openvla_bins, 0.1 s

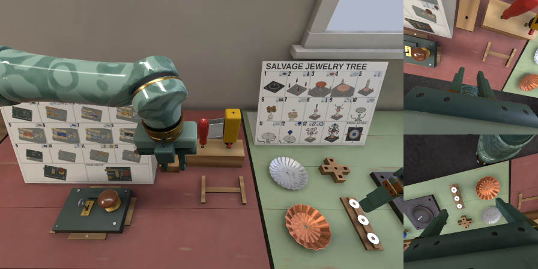R 370 131 347, 0 67 74, -100 0 0, 110. L -65 69 428, 1 65 76, 100 0 -1, 30. Base. Head 0 48. Camera 565, 0 -67 -74

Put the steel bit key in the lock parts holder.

128 128 128 128 128 128 255 109 132 129 130 127 128 69 128 128 128 128 128
